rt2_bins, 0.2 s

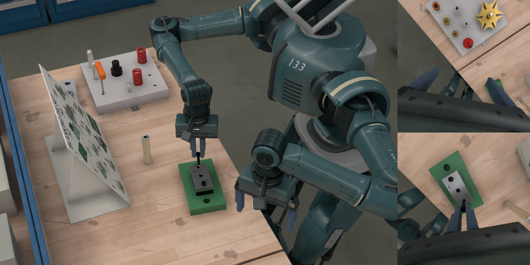R 363 -13 112, 0 0 -100, 92 -40 0, 11. L 338 360 244, -1 -2 -100, 66 -75 1, 110. Base. Camera 769 1204 1343, -24 -70 -67, -94 34 -3

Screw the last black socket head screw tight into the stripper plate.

0 128 128 126 128 128 128 236 128 128 128 128 128 128 0 128 128 128
